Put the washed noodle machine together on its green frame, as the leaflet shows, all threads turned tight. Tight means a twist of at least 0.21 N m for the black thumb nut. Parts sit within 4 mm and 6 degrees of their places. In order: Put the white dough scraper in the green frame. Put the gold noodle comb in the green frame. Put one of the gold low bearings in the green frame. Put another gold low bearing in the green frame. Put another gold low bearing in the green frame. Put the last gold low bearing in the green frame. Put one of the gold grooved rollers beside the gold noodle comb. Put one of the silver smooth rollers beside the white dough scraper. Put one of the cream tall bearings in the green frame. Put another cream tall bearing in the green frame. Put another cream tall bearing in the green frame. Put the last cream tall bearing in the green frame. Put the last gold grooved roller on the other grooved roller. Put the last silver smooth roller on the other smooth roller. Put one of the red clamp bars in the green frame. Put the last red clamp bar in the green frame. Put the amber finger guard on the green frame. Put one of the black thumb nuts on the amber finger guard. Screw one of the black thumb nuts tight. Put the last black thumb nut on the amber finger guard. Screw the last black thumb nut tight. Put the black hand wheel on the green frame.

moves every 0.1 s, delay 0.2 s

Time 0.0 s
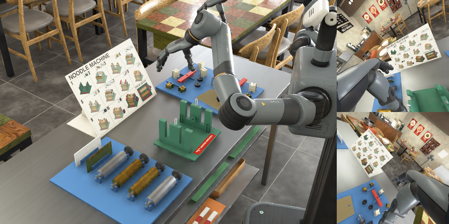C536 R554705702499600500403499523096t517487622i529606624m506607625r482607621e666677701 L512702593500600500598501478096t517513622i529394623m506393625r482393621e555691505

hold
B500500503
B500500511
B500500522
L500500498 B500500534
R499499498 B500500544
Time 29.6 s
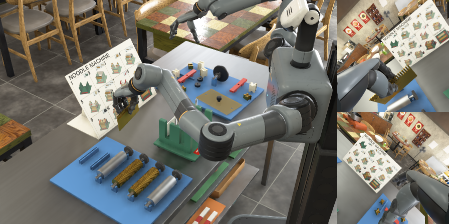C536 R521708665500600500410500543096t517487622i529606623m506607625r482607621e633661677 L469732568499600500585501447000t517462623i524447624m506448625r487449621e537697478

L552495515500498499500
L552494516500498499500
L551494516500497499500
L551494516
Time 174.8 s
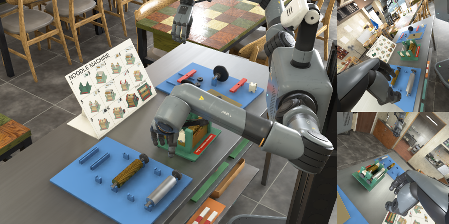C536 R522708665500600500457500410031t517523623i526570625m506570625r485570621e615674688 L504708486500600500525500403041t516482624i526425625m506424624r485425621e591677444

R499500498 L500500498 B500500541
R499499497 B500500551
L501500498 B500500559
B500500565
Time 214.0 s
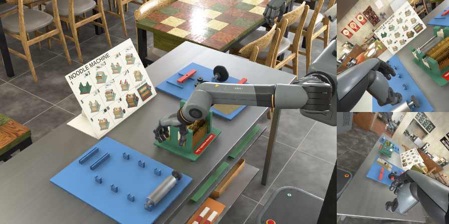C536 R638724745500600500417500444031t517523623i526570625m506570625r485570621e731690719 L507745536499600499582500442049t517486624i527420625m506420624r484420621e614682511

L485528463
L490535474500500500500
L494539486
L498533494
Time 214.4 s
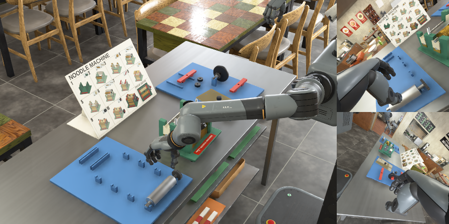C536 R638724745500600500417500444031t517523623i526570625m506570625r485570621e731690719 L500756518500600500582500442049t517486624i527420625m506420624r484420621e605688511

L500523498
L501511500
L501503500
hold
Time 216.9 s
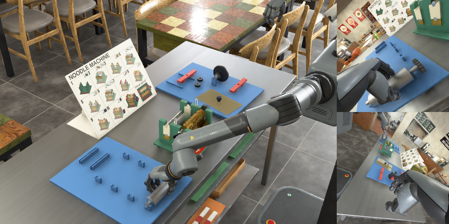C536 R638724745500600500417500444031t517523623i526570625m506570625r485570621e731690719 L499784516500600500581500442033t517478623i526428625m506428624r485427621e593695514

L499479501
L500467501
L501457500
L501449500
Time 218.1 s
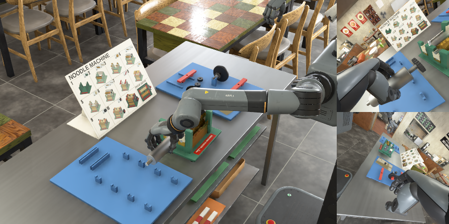C536 R638724745500600500417500444031t517523623i526570625m506570625r485570621e731690719 L501742529500600500582500442033t517478623i526429624m506428625r485428621e607686511

L511488553
L511487553
L512487553501499501500
L512487553
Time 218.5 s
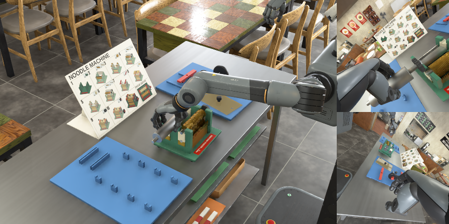C536 R638724745500600500417500444031t517523623i526570625m506570625r485570621e731690719 L505738552500600500582499443033t517478623i526429624m506428625r485428621e609683512

L511488553
L511488553
L511488553
L511491553500499500500
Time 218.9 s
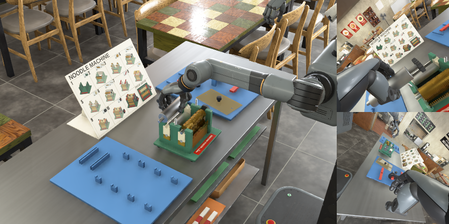C536 R638724745500600500417500444031t517523623i526570625m506570625r485570621e731690719 L510733576500600500583500444033t517478623i526429624m506428625r485428621e607682513

L511497551
L509514539
L506530526
L503535512
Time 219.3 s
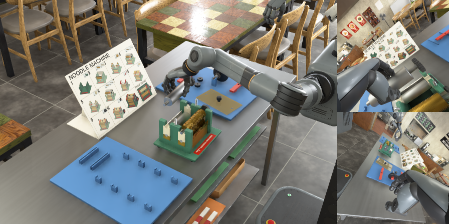C536 R638724746500600500417500444031t517523623i526570625m506570625r485570621e731690719 L514732598500600500583500445033t517478623i526429624m506428625r485428621e596687516

L502532502
L502527499
L502521499
L502510500
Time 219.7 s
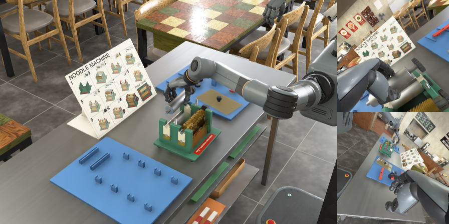C536 R638724745500600500417500444031t517523623i526570625m506570625r485570621e731690719 L515748603500600500583500445033t517478623i526429624m506428625r485428621e591691517

L501501500
hold
hold
L503499500497500503500
L504501501494500505500
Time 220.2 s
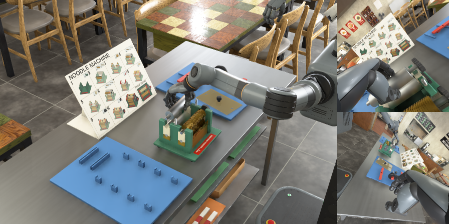C536 R638724745500600500417500444031t517523623i526570625m506570625r485570621e731690719 L515753603500600500583500445033t517478623i526429624m506428625r485428621e591692517

L503506501494500504500
L502510501495500502500
L501510500497500501500
L501507500
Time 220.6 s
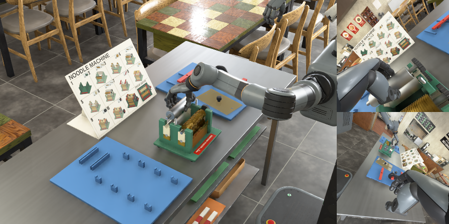C536 R638724745500600500417500444031t517523623i526570625m506570625r485570621e731690719 L516755603495600494583501445033t517478623i526429624m506428625r485428621e589693517

L501504499
L502502500
L502499501
L502498502
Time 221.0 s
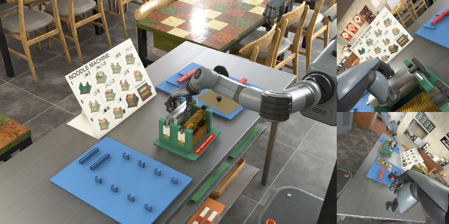C536 R638724745500600500417500444031t517523623i526570625m506570625r485570621e731690719 L516760603494599491583500445033t517478623i526429624m506428625r485428621e588695518

L501499501501500500500
L501500500502500499500
L500501499503500498500
L500502499
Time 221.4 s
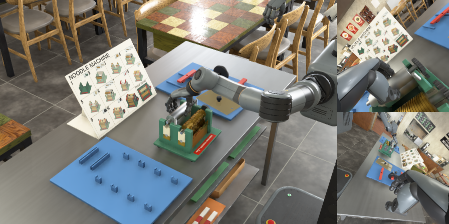C536 R638724746500600500417500444031t517523623i526570625m506570625r485570621e731690719 L516761603494600492583501445033t517478623i526429624m506428625r485428621e588695518

L500504498502500499500t502471491i499517496m500510497r500506498
L501504499502500499500
L501501499
L501498500
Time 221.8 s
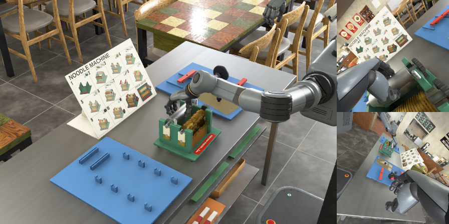C536 R638724745500600500417500444031t517523623i526570625m506570625r485570621e731690719 L516763603497600496583500445033t517478623i526429624m506428625r485428621e588695518

hold
hold
L501500500t501485496i499508498m500505498r500503499
Lt501500500i500501500m500501500r500501500
Lt500501500i500499500m500499500r500499500
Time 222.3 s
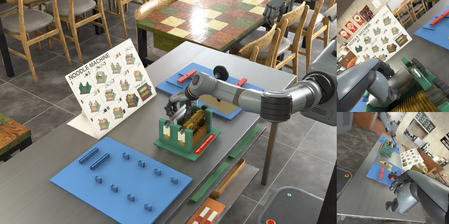C536 R638724745500600500417500444031t517523623i526570625m506570625r485570621e731690719 L516764603497600497583500445033t517478623i526429625m506428625r485428621e588695518

Lt500501500i500498500m500498500r500498500
Lt500501500i500498500m500498500r500497500
Lt500502500i500498500m500497500r500497500
Lt500507500i501493500m500493500r499493500
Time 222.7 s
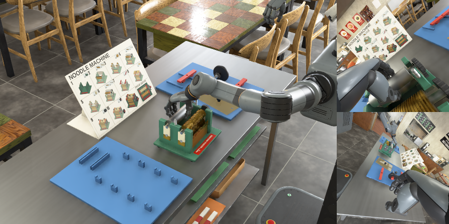C536 R638724746500600500417500444031t517523623i526570625m506570625r485570621e731690719 L516764603497600497583501445037t517480623i526427625m506426625r485426621e588695518

Lt500506500m500494500r500496500
Lt500504500i500496500m500498500
Lt500501500i500501500
L500494500i500501500
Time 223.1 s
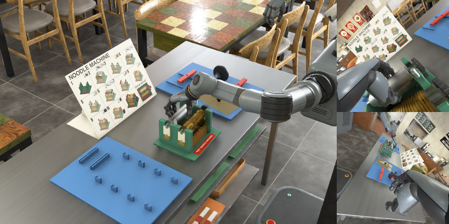C536 R638724745500600500417500444031t517523623i526570625m506570625r485570621e731690719 L516764603497600497583501445048t517485624i526421625m506420625r484421621e588695518

L500484500t500499500
L500475500
L500471500
L500464500
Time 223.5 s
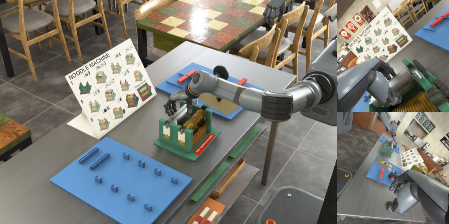C536 R638724745500600500417500444031t517523623i526570625m506570625r485570621e731690719 L516761603497600497583501445049t517486623i526421625m506421625r485421621e589694518

L500456499
L500450502
L500448507
L501462519
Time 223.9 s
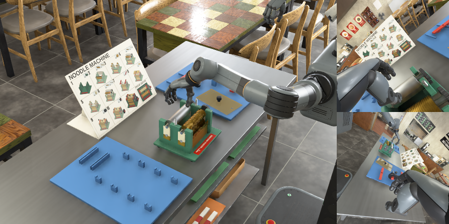C536 R638724745500600500417500444031t517523623i526570625m506570625r485570621e731690719 L516745603497600497583501445048t517486624i526421625m506421625r485421621e591690517

L503486537500501499500
L503505549t500495500i500505500m500505500r500505500e460529526
L503513552500501500500
L504514553i500505500m500505500r500505500
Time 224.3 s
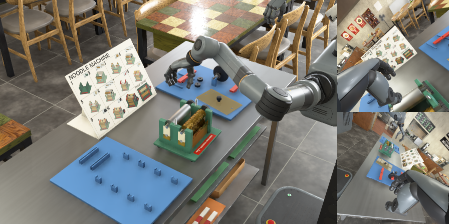C536 R639724745500600500417500444031t517523623i526570625m506570625r485570621e731690719 L517729611498600497583500444048t517486624i526421625m506421625r485421621e583696521

L505515551501501500500t500496500i499505500m500506500r500505500
L505515551t500496500i500505500r500505500
L504515551501501500500
L504515551501502500500t500499500e483515543
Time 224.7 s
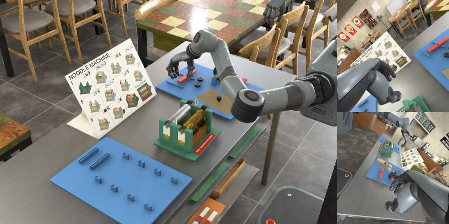C536 R638724746500600500417500444031t517523623i526570625m506570625r485570621e731690719 L519735635498600497582500443037t517481624i526427625m506427625r485426621e568708537

L505515551t500492499i500505499m500503499e487511543
L505515551501501500500t500499500i500501500m500500499e489509544
L505515550t500499500i500499500m500499500
L504515550501501500500
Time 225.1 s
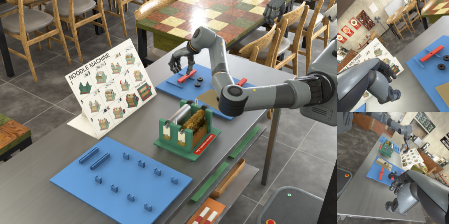C536 R638724746500600500417500444031t517523623i526570625m506570625r485570621e731690719 L521742657499600498581500442029t517477623i526431625m506431625r485430621e560715556

L504515551i500499500
L504515551501501500500
L504514551
L503515550502501500500
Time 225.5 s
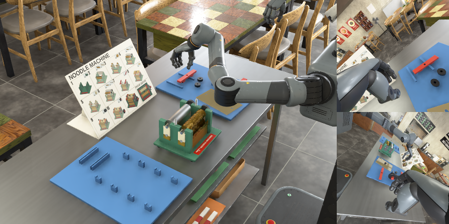C536 R638724745500600500417500444031t517523623i526570625m506570625r485570621e731690719 L523749680500600498581499441029t517475623i526430625m506430625r485430621e558719578

L503518549
L503525543
L502535533502501501500e514508531
L500537520e510511518
